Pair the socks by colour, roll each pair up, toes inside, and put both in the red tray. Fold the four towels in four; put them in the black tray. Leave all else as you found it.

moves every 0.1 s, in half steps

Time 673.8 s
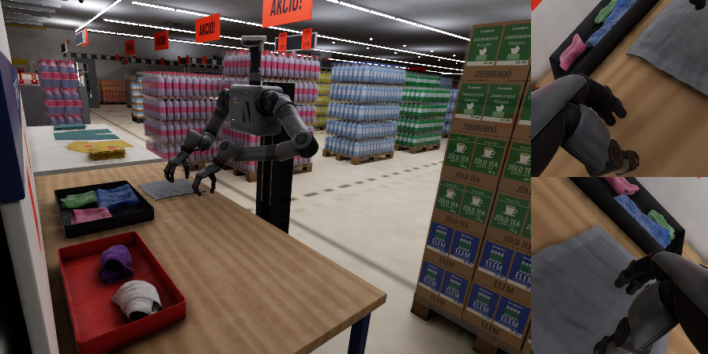C517 R391622633500600500431500427073t517501624i527589625m506592625r483591621e412582742 L432622588500600500592501540046t517485624i526422625m506422625r485422621e541562569

R491502545500494500500t500503500i500496500m500495500r500495500e500472549 L475506554
R493502545500494500500t500504500i499495500m500495500r500495500 L472506556
R493502545500494500500t500504500m500495500r500495500 L469504559
R493504545500494500500t500506500i499494500m500495500r500495500 L469504563
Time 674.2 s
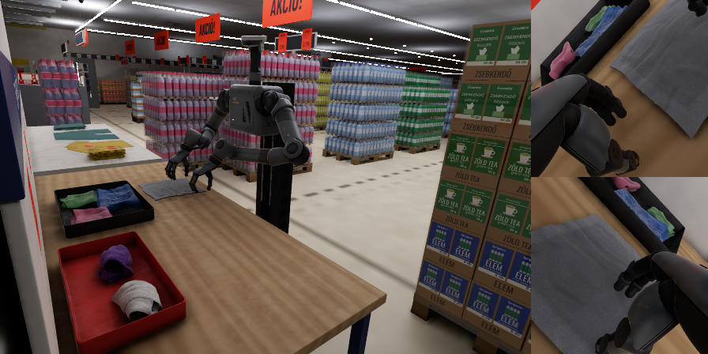C517 R389622643500600500435500424063t517506624i527584624m506587625r484585621e412576753 L426623600500600500592500540046t517485624i526422625m506422625r485422621e532572573

R493506545500494500500t500504500m500495500r500495500 L466504565
R495506544500494500500t500506500i500495500m500495500r500495500 L464506566500502500500e444536525
R495508544500494500500t500504500m500495500r500496500 L463506568e441534527
R496508540500494500500t499504500m500496500 L464504564e444532531
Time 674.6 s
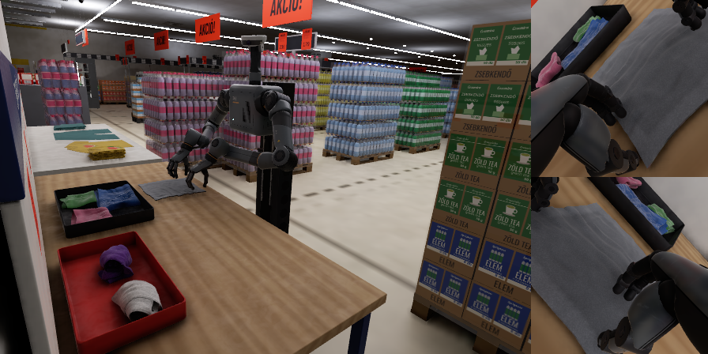C517 R387624653500600500439500421051t517512624i526578624m506581625r485579621e414568762 L418624614500600499592500539046t517485624i526422625m506422625r485422621e520581579

R497506524t499504500m500497500 L479504541e465520521
R500502508t500502500i500499500m500499500 L493502513
Rt501507499i500495500m500498499 L500500500
R500500498t500501500i500499500m500499500
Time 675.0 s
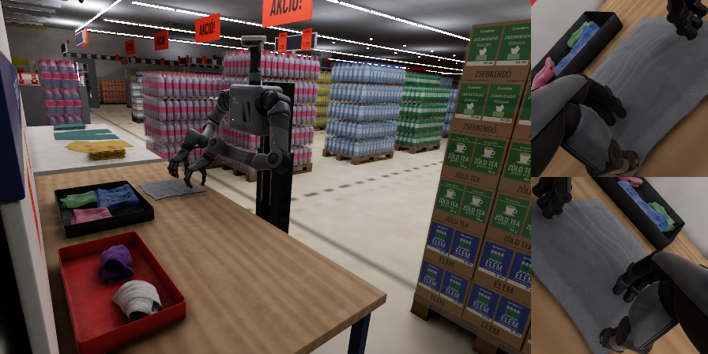C517 R387625656500600500440500420045t517515624i526577624m506578625r485578621e415565765 L416625620500600499592500539046t517485624i526422625m506422625r485422621e516583582

Ri500501500
hold
hold
R500500500
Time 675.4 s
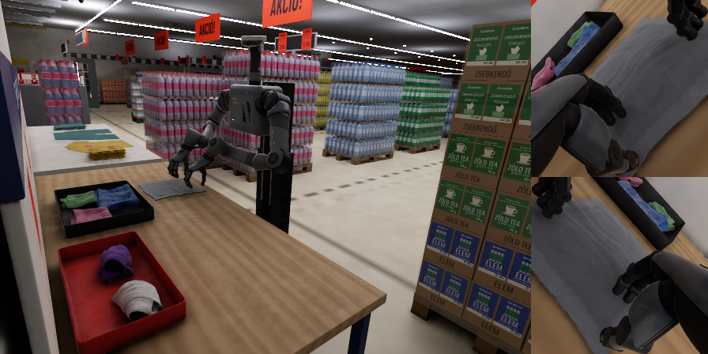C517 R387625656500600500440500420045t517516624i526577624m506577625r485578621e415565765 L416625620500600500592500539046t517485624i526422625m506422625r485422621e516583582

R500500500
hold
hold
R507504504500502500500 L500504498500502500500
